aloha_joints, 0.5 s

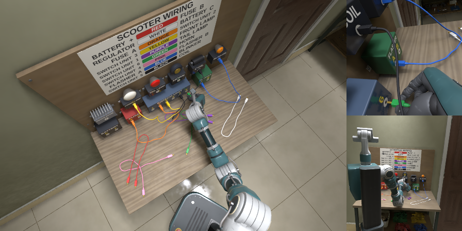R joints 5 20 33 93 -14 -73 114, 456 -600 57, 69 -24 -68, -54 -80 -27, 1, tips 16 35 124, 16 57 126, 7 45 63, -10 43 56, -22 42 51. Torso joints 740. Base. Camera 289 -115 1127, 17 -29 -94, -87 -49 0
[0.095, 0.356, 0.570, 1.618, -0.249, -1.272, 1.994, 0.01, 0.016, 0.035, 0.124, 0.016, 0.057, 0.126, 0.007, 0.045, 0.063, -0.010, 0.043, 0.056, -0.022, 0.042, 0.051, 0.740, 0.000, 0.000, 0.000]

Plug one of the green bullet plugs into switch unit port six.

[0.116, 0.364, 0.564, 1.588, -0.254, -1.263, 1.995, 0.00, 0.017, 0.048, 0.120, 0.018, 0.043, 0.121, 0.007, 0.045, 0.063, -0.011, 0.043, 0.056, -0.022, 0.042, 0.051, 0.740, 0.000, 0.000, 0.000]
